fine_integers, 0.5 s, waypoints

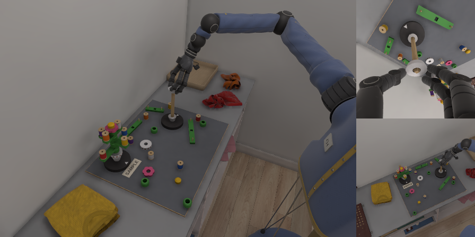R 782 -448 258, 38 34 -86, -49 86 12, 43, tips 0 -34 177, 15 37 179, -15 26 177. Base. Camera 595 651 987, 10 -75 -65, -98 -17 4
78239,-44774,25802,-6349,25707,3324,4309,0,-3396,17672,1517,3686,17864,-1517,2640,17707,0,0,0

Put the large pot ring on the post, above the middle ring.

78288,-44830,14898,-6345,25702,3335,2835,0,-2729,17533,1517,2530,17638,-1517,2673,17703,10,-3,-2
